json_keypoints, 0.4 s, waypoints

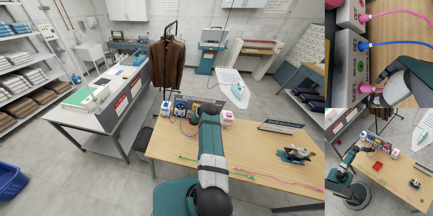R 734 -163 881, 91 19 -37, -22 -52 -83, 14, tips 14 26 124, 15 68 125, 6 44 72. Base. Camera 22 167 1726, 72 -5 -69, -7 -100 0
{"arm": {"points": [624.4, -186.6, 924.9, 737.4, -154.4, 895.0, 729.7, -172.2, 866.5], "thumb": [14.2, 26.5, 124.3], "index": [15.3, 68.3, 125.1], "middle": [6.0, 43.6, 72.1]}, "base": [0.0, 0.0, 0.000]}

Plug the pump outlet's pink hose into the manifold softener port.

{"arm": {"points": [624.3, -186.3, 924.6, 736.6, -155.3, 892.4, 730.1, -170.3, 868.3], "thumb": [14.8, 28.4, 124.2], "index": [15.4, 63.8, 125.1], "middle": [6.0, 43.5, 74.1]}}
